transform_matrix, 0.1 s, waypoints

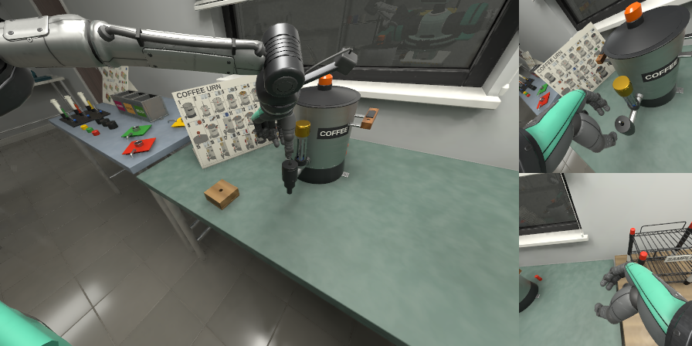R 511 -454 1067, 27 59 -76, 84 -54 -12, 34, tips 15 22 124, 24 71 125, 6 72 125, -10 40 66, -21 39 60. L 577 122 944, 6 -10 -99, -84 -54 0, 43, tips 16 -19 124, 24 -77 125, 6 -76 125, -10 -40 66, -21 -39 59. Base. Head 20 24. Camera 208 31 1179, 71 31 -63, 33 -94 -9
right matrix: 0.476 0.836 0.272 0.511 0.605 -0.536 0.589 -0.454 0.638 -0.116 -0.761 1.067; gripper: 0.034; thumb: 0.015 0.022 0.124; index: 0.024 0.071 0.125; middle: 0.006 0.072 0.125; ring: -0.010 0.040 0.066; little: -0.021 0.039 0.060
left matrix: 0.541 -0.839 0.057 0.577 -0.833 -0.544 -0.097 0.122 0.112 0.005 -0.994 0.944; gripper: 0.043; thumb: 0.016 -0.019 0.124; index: 0.024 -0.077 0.125; middle: 0.006 -0.076 0.125; ring: -0.010 -0.040 0.066; little: -0.021 -0.039 0.059
base: 0.000 0.000 0.000
head: 0.348 0.426

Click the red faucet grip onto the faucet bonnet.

right matrix: 0.480 0.833 0.275 0.511 0.604 -0.541 0.585 -0.454 0.636 -0.115 -0.763 1.067
left matrix: 0.542 -0.839 0.036 0.567 -0.834 -0.543 -0.099 0.134 0.103 0.023 -0.994 0.953; gripper: 0.044; thumb: 0.015 -0.017 0.125; index: 0.024 -0.077 0.126; middle: 0.006 -0.076 0.126
head: 0.347 0.426
